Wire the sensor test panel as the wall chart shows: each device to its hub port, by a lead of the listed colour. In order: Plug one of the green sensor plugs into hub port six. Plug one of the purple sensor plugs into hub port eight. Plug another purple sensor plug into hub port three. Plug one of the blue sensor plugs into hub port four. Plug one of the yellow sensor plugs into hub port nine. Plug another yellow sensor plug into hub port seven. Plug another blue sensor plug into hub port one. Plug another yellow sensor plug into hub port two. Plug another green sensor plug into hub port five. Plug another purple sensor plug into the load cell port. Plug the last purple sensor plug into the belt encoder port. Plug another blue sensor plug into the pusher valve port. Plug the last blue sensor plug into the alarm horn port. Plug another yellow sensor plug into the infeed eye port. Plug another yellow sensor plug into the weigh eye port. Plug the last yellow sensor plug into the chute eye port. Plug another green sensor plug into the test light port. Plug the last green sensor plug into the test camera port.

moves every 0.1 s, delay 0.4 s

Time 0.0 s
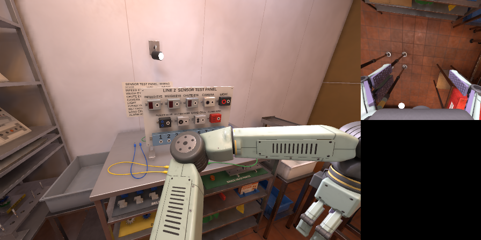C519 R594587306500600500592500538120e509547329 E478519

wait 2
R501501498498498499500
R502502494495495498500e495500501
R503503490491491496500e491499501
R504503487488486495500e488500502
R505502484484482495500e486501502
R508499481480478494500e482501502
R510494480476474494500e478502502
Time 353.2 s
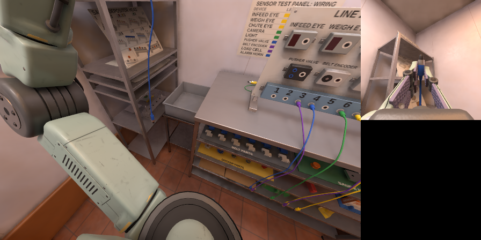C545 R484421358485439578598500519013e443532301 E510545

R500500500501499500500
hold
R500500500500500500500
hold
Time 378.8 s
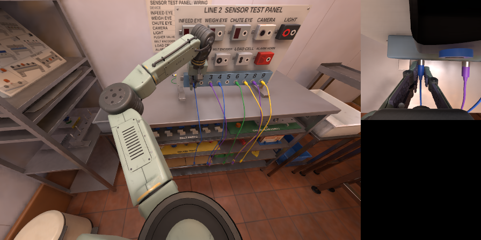C545 R520581406497594533600500510013e460554327 E510545

hold
R500499499
R501490492
R502480483
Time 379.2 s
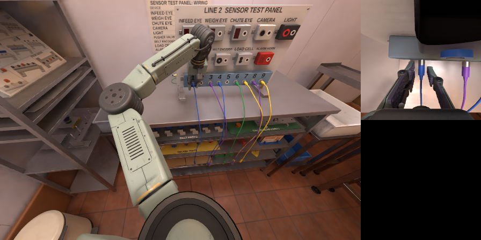C545 R520581406497594533600500510029e460554327 E510545

R502474472e493485490
R503476467e491486489
R502485477e494490492
R501495491
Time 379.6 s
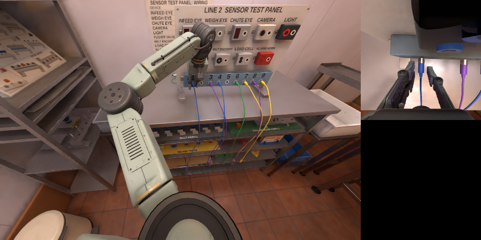C545 R520577403497594533600500510029e460552326 E510545

hold
hold
hold
hold
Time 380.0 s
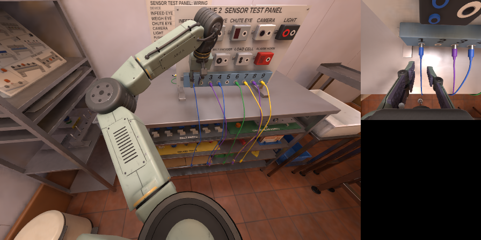C545 R521570394497594534600500510029e457548323 E510545

hold
hold
hold
hold
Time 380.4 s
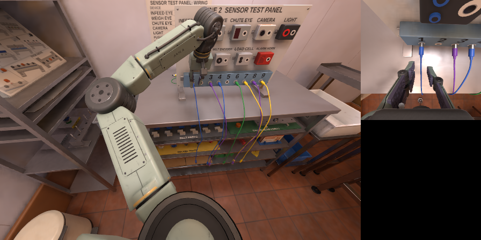C545 R521570393497594533600500510029e457548323 E510545

hold
hold
hold
hold
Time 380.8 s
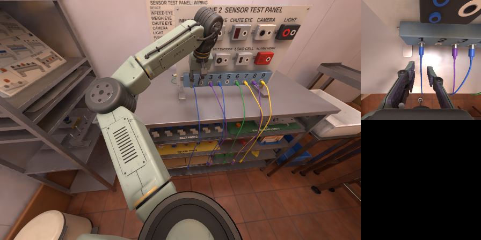C545 R521570393497594533600500510029e457548323 E510545

hold
hold
hold
hold
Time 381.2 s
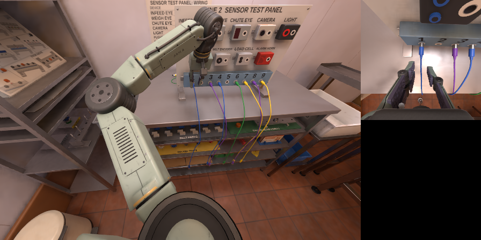C545 R521570393497594533600500510029e457548323 E510545

hold
hold
hold
hold
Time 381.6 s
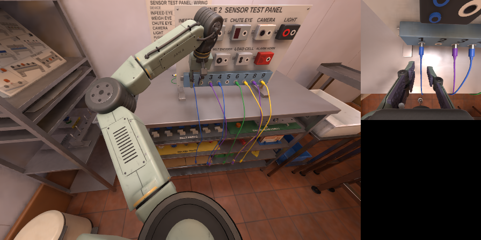C545 R521570393497594533600500510029e457548323 E510545

hold
hold
hold
hold
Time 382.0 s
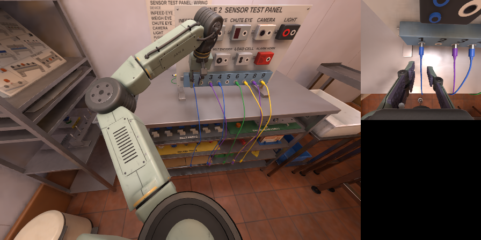C545 R521570393497594533600500510029e457548323 E510545

hold
hold
hold
hold
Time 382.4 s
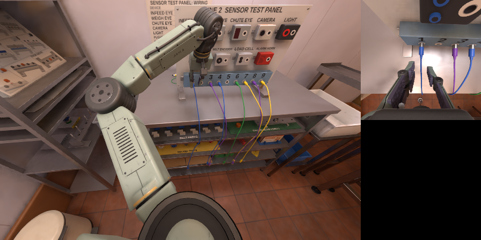C545 R521570393497594533600500510029e457548323 E510545

hold
hold
hold
hold
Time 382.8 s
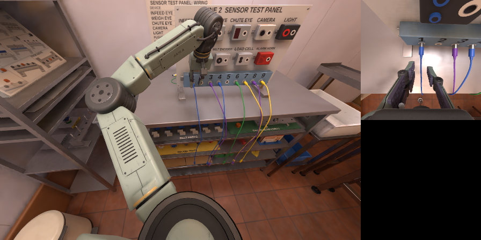C545 R521570393497594533600500510029e457548323 E510545

hold
hold
hold
hold
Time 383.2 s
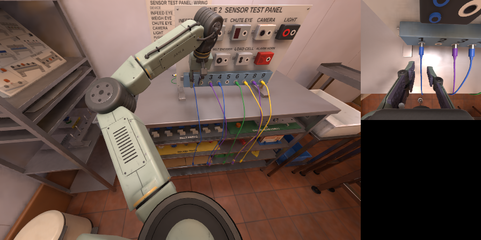C545 R521570393497594533600500510029e457548323 E510545

hold
hold
hold
hold
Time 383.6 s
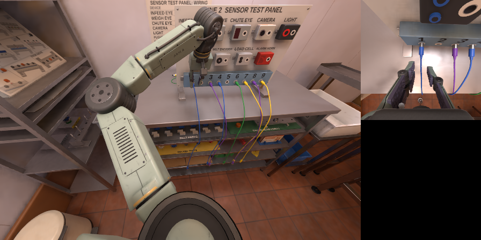C545 R521570393497594533600500510029e457548323 E510545

hold
hold
hold
hold
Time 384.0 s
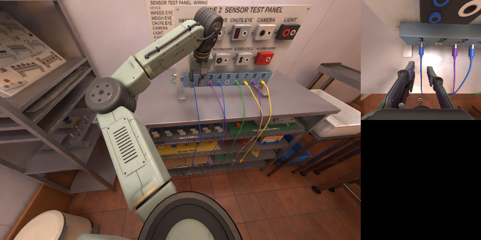C545 R521570393497594533600500510029e457548323 E510545

hold
hold
hold
hold
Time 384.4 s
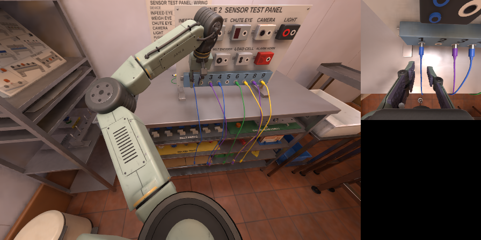C545 R521570393497594533600500510029e457548323 E510545

hold
hold
hold
hold
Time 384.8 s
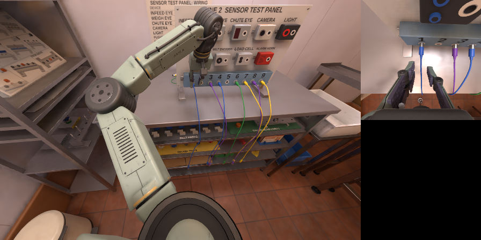C545 R521570393497594533600500510029e457548323 E510545

hold
hold
hold
hold
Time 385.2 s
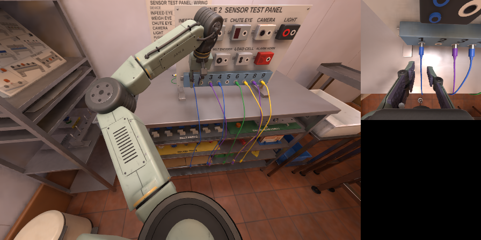C545 R521570393497594533600500510029e457548323 E510545

hold
hold
hold
hold
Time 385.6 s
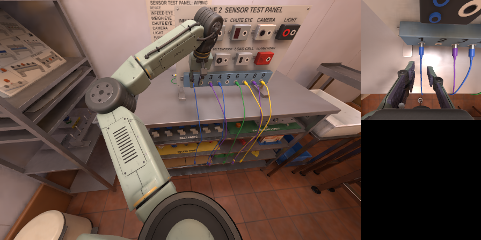C545 R521570393497594533600500510029e457548323 E510545

hold
hold
hold
R498499492498502501500
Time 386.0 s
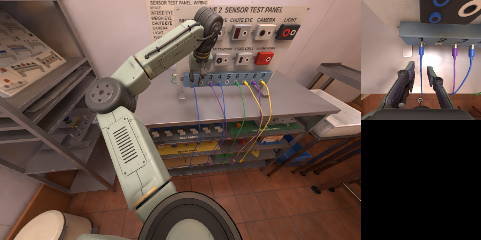C545 R521570393497594533600500510029e457548323 E510545

R495499482496504501500
R491501469495508501500e484501489
R490503461493511501500e479492480
R493505466493511501500e483491482
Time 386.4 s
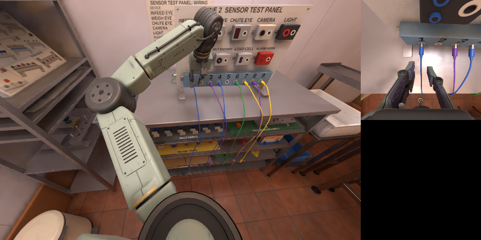C545 R521570393497594533600500510029e457548323 E510545

R498505479494508500500
R501504491496505500500
hold
hold
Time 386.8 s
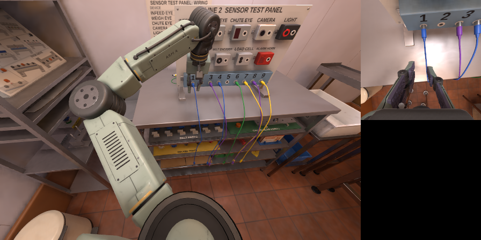C545 R518571380498597526600503498029e451547318 E510545

hold
B505501504
B516502514
B531505526
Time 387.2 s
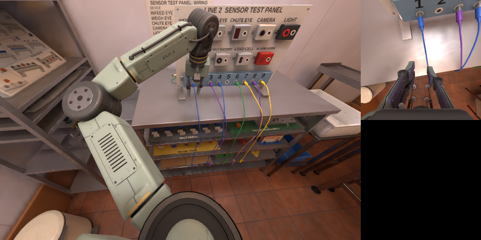C545 R518572377499598522600502492029e449547316 E510545

B545507538
B556509545
B560510549
B562511552
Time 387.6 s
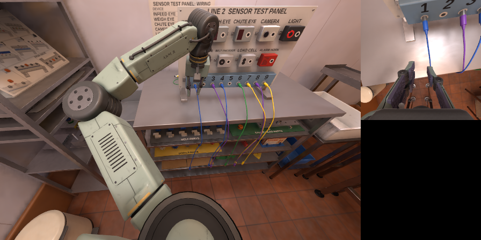C544 R518572377499598522600503492029e449547317 E510545

B559511550
B552510544
B540507534
B527504522
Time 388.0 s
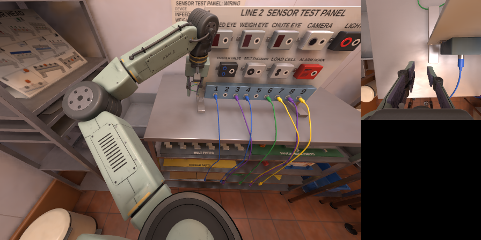C545 R518572377499598522600502492029e451547314 E510545

B512501510
hold
R500499498
hold
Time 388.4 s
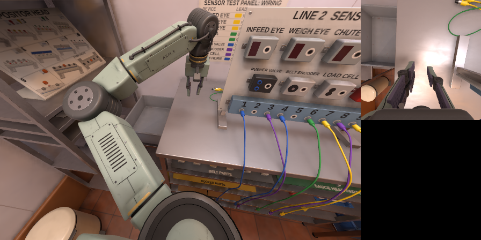C545 R518573377500598521600502492029e450547315 E510545

hold
hold
hold
hold
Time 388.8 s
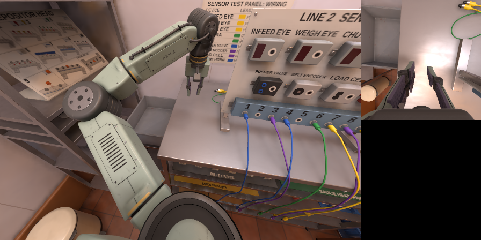C545 R518572377499598522600502492029e449547316 E510545

hold
hold
hold
hold
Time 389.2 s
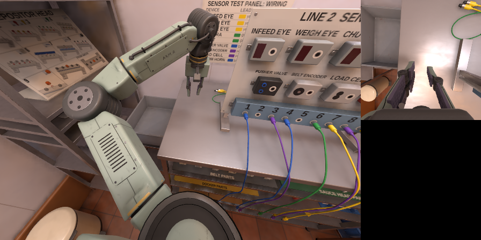C545 R518572377499598522600502492029e449547316 E510545

R501501501
R507503506499502500500
R514506514498504501500
R525511523496506501500
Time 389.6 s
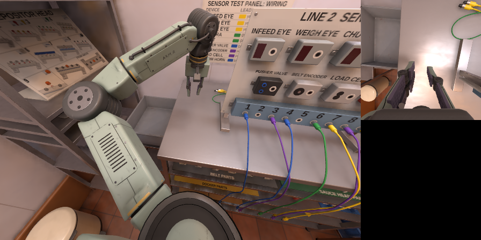C545 R518572377499598522600502492029e449547316 E510545

R532514531494508501500
R536516535494510501500e545504530
R537517536494511502500e549504527
R538517536495512501500e553506526
